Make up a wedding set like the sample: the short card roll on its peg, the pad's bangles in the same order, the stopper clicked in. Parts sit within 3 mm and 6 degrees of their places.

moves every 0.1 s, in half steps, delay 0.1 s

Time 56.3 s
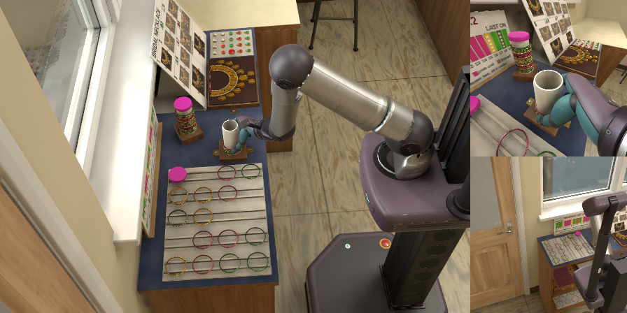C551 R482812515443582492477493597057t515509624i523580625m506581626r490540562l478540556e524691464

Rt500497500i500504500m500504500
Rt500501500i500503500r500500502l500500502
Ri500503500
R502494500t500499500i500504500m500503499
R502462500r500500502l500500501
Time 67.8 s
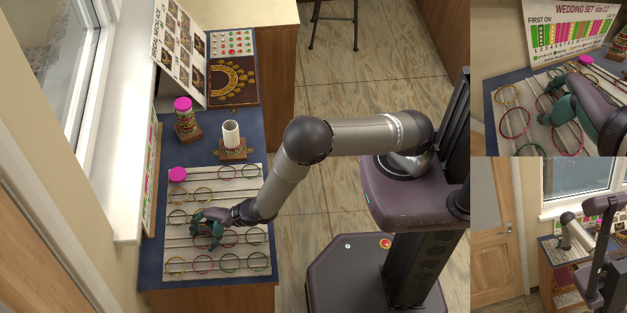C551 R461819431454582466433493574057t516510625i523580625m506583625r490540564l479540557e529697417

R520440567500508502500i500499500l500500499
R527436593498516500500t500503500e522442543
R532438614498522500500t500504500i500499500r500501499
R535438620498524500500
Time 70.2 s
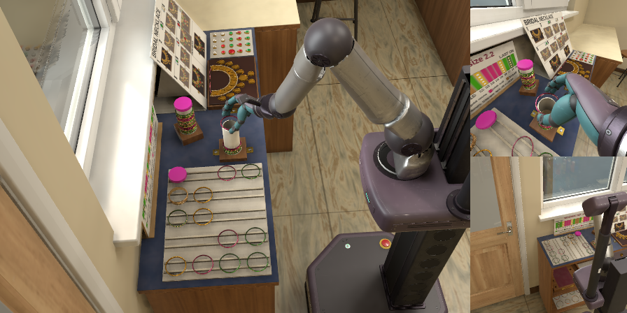C551 R483787515443582492477493597055t515510625i523578625m506583625r490541561l479540556e542671459

R500542498
R500552500
R502566502
R502580502
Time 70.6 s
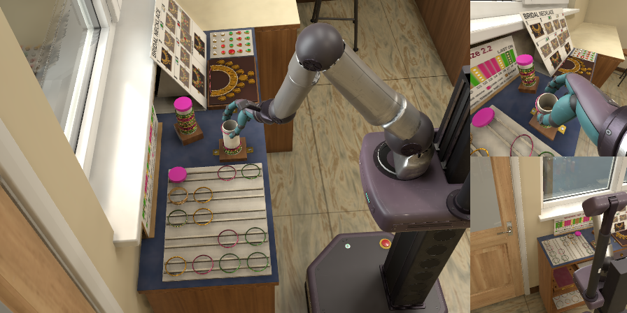C551 R482794515443582492477493597055t515510625i523578625m506583625r490541561l479540556e537675461

R504582500
R502570500t500502500
R502546500t500501500m500499500
Rt500499500i500501500m500501500
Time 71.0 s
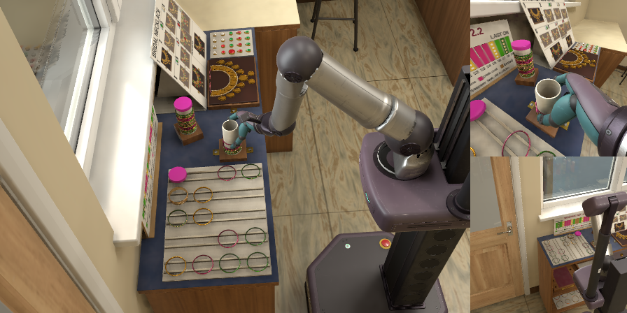C551 R482807515443582492477493597055t515510625i523578625m506583625r490541561l479540556e528686464

Rt500497500i500504500m500503500
R502500500t500496500m500504500
Ri500503500
Rt500499500i500505500m500501500r500500502l500500501
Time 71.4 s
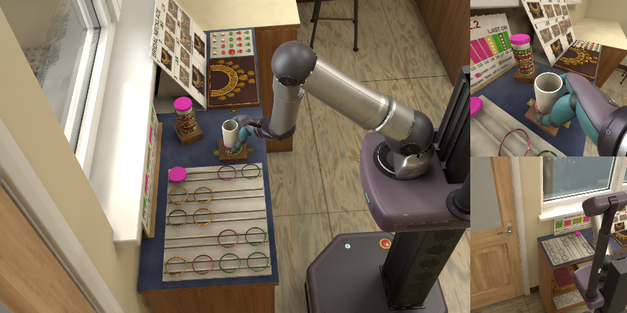C551 R483810515443582492477493597061t515508625i523581625m506585625r490541561l479540556e526689465

Rl500500502
R502492500t500498500i500506500m500502500
R502462500r500500502l500500502e521470483
R502424500
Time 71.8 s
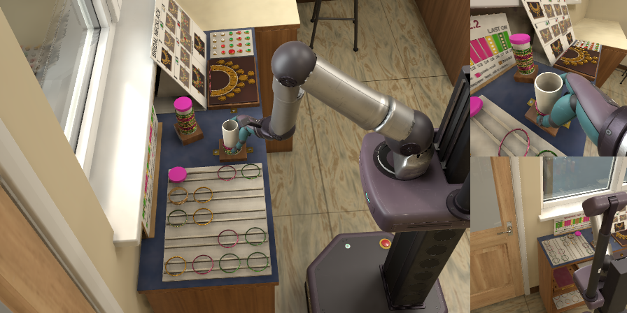C551 R482810515443582492477493597065t515506625i524586625m506587625r490541563l478540558e526689465

R502386498500498500500
R500370494500494500500r500499501l501499501
R491370476500486500500
R479386455500482500500r500499501
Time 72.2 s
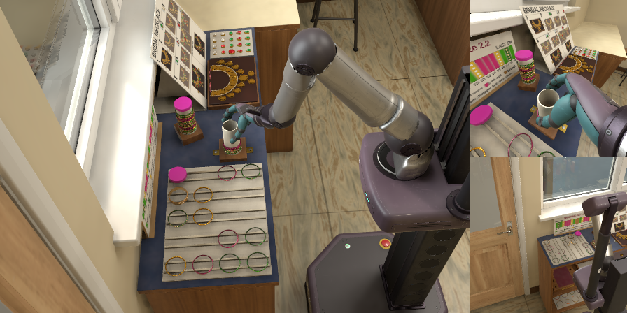C551 R482794514443582491476493597069t515505625i524589625m506589625r490541565l478540559e537675461

R464432424500478500500
R452484401500476500500
R448536391500476500500
R450564395500476500500
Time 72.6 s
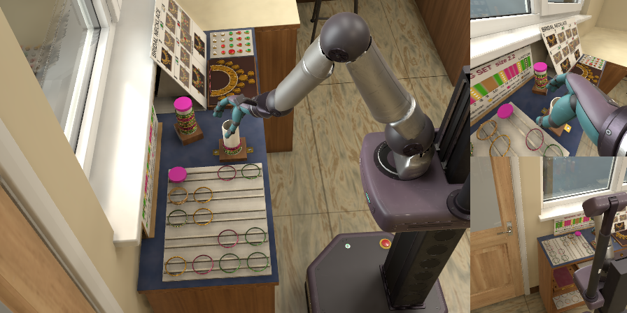C551 R477780503445582485464493593069t515505625i524589625m506589625r490540566l479539560e549666455

R454584402500476500500
R457592410500476500500e418570473
R459600414500476500500
R463600420500478502500
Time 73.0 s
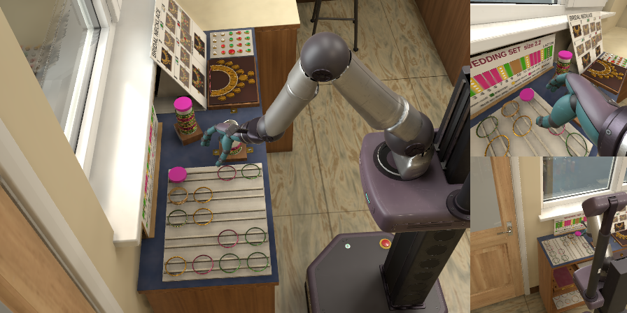C551 R469793485448582477451493587069t515505625i524589625m506589625r490540566l479539560e538674450

R470594434500482502500
R479578453
R488550473500494500500
hold
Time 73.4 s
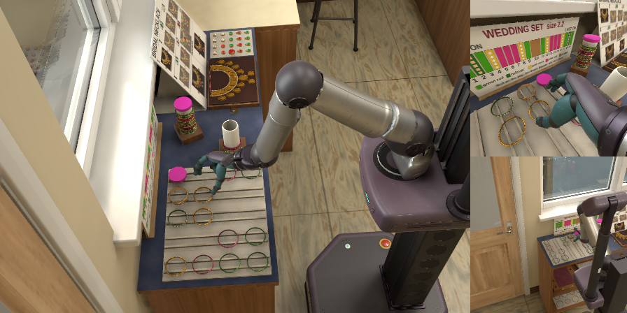C551 R463809473450582472442493581069t515505625i524589625m506589625r490540566l479539560e526688446

hold
hold
hold
R492510496
R483520491
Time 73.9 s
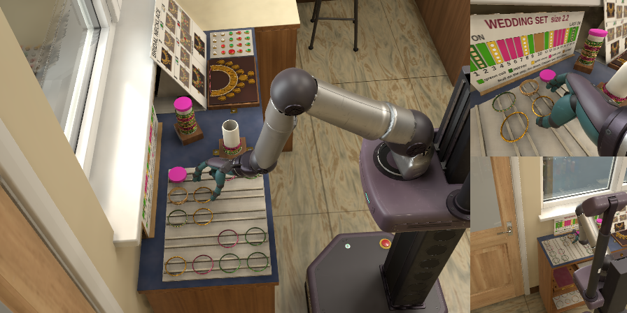C551 R462813471451582471441493580069t515505625i524589625m506589625r490540566l479539560e524691445

R483532491
R490534495t500504500i500494500m500495500
R498526500
R502514502i500494500m500495500
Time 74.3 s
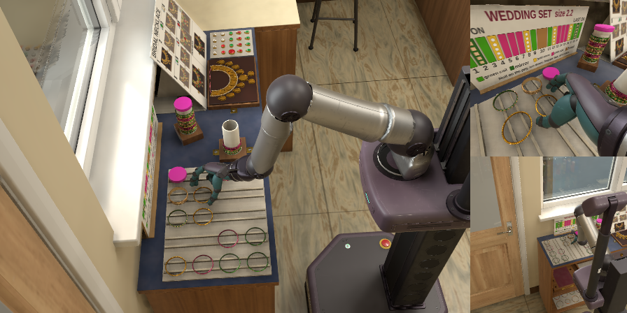C551 R460817470451582471441493580068t515505625i524588625m506588625r490540566l479539560e521695444

Rt500503500i500496500m500496500
R502500502t500503500
Rt500503500
Rt500499500
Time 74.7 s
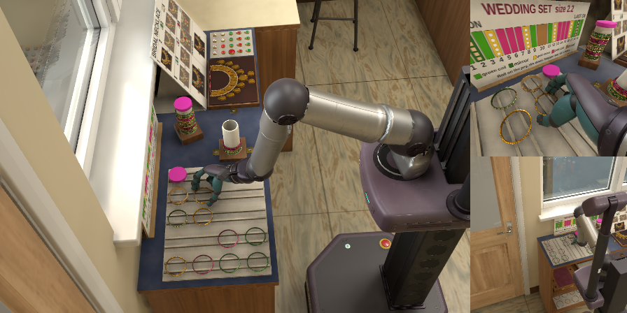C551 R460819470451582471441493580058t515509625i523581625m506582626r490540566l479539560e520697444

Rt500503500i500498500m500498500r500500499l500500499
R502494502r500500498l500500498
R504474506r500500497
R509446516500502500500i500499500m500497499l500500498
R522424537500508500500t499503500i500499500r500501498l500501498
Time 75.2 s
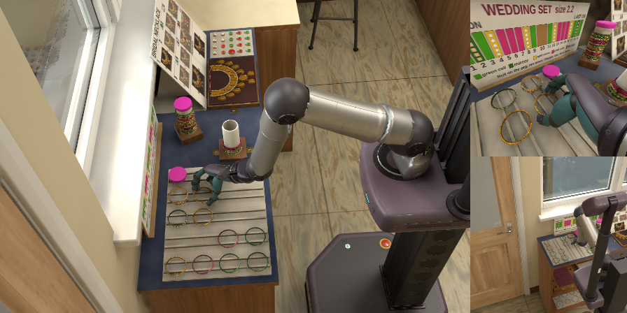C551 R460818470451582471441493580056t516510625i523579625m506582626r490540564l479539558e521696445

R533414558500516500500e551428511
R542414574500522500500t499504500i500499500e553430513
R547418583500524500500e555434515
R549422587500526500500
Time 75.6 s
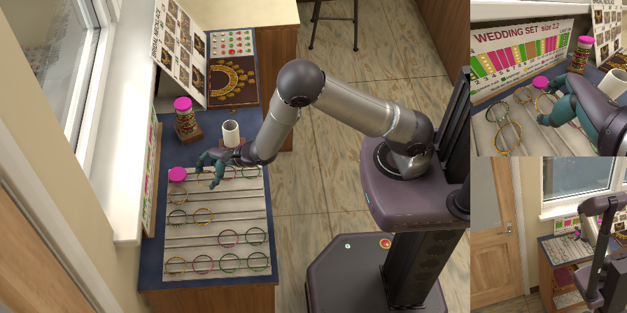C551 R464805478449582475447493585055t515510625i523578625m506581625r490541562l479540556e529684447

R551426593500526500500
R551430593498526500500
R554436597498526500500
R556448599500526500500
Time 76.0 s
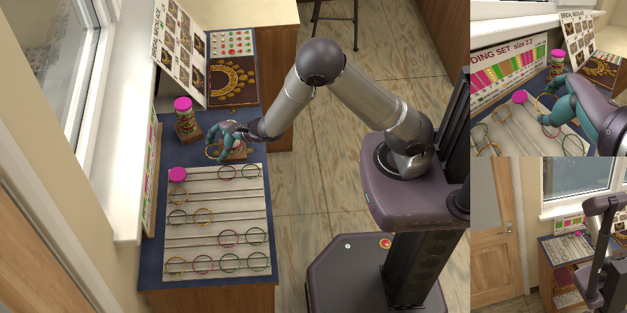C551 R472792494445582483461493592055t515510625i523578625m506582625r490541562l479540556e539674451

R554460597500524500500
R545488580500518500500
R533512558500512500500
R520522533
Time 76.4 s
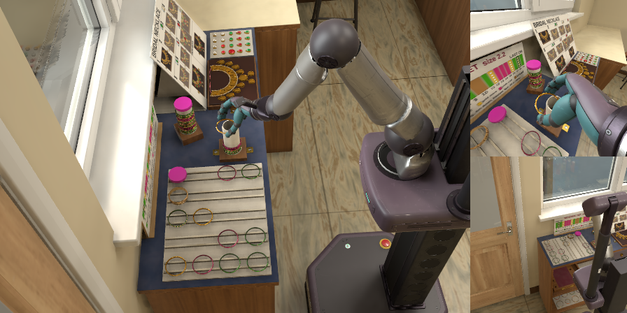C551 R481784511443582490474493596055t515510625i523578625m506582625r490541562l479540556e545669457

hold
hold
hold
Rt501503500
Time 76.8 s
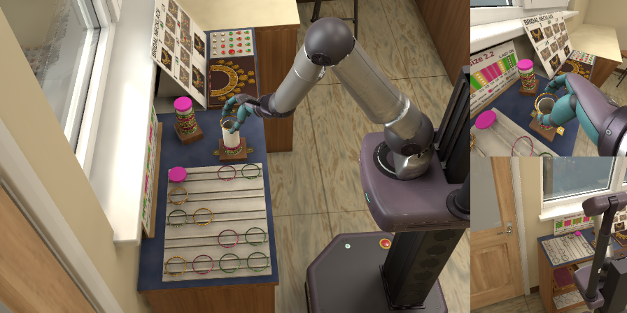C551 R483787515443582492477493597055t515510625i523578625m506582625r490541562l479540556e543670460

hold
R500506500
R500520500
R500534500
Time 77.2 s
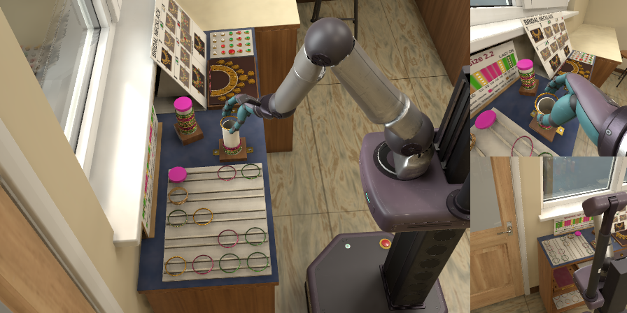C551 R483788515443582492477493597055t516510625i523578625m506582625r490541562l479540556e543670459

R500544500
R500556500
R502570500e440560509
R502578500
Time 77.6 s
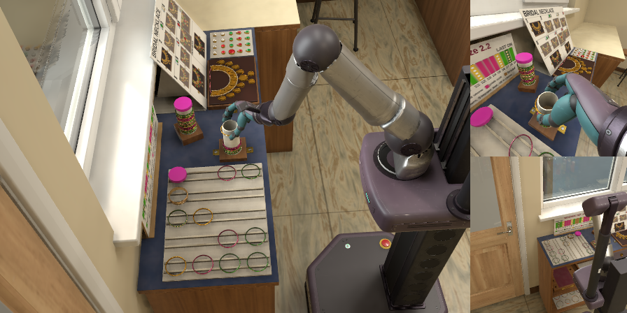C551 R482796515443582492477493597055t516510625i523578625m506582625r490541562l479540556e537676461

R502574500
R502556500t500502500m500498500
R504532502t501500500m500499500
Rt500498500i500502500m500502500
